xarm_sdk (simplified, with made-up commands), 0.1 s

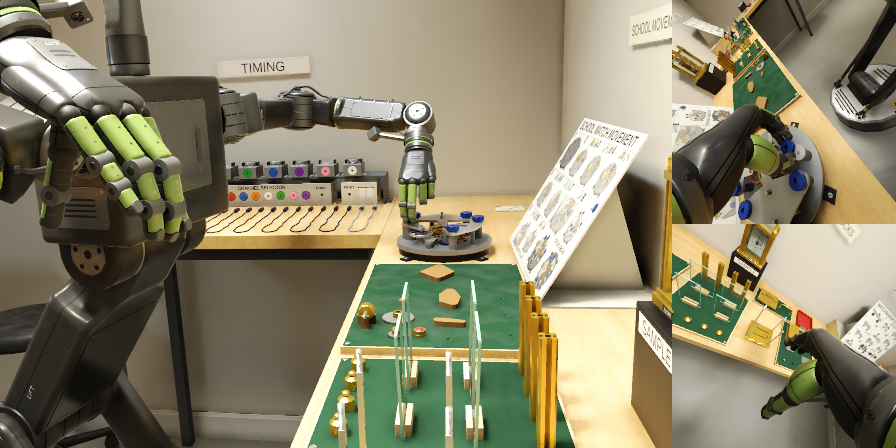R 349 -456 255, 0 0 -100, 100 0 0, 96, tips 15 -12 123, 21 106 124, 4 106 125, -13 107 122, -28 104 102. L 352 445 66, 1 0 -100, -14 99 0, 17, tips 15 -31 124, 24 -63 125, 7 -63 125, -10 -42 56, -22 -41 51. Base. Camera 683 -835 344, -36 91 -21, 93 35 -5
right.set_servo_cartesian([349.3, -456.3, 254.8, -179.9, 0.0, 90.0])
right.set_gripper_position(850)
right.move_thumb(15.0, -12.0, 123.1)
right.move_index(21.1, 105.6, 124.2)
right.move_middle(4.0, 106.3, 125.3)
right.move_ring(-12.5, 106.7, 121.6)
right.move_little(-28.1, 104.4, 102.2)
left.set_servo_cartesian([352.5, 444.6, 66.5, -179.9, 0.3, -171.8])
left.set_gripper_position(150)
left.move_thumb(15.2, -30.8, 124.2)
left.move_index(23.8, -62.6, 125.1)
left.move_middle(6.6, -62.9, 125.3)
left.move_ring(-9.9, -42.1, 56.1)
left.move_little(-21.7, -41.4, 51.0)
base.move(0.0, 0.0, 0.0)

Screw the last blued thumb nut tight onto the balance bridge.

right.set_servo_cartesian([349.6, -456.4, 254.6, -180.0, 0.0, 90.0])
left.set_servo_cartesian([352.5, 443.9, 66.5, -179.8, 0.2, -196.9])
left.set_gripper_position(22)
left.move_thumb(15.5, -41.2, 121.2)
left.move_index(23.1, -59.0, 123.9)
left.move_middle(6.4, -58.8, 123.9)
left.move_ring(-10.0, -42.4, 56.1)
left.move_little(-20.9, -40.6, 51.4)
base.move(0.0, -0.1, 0.0)
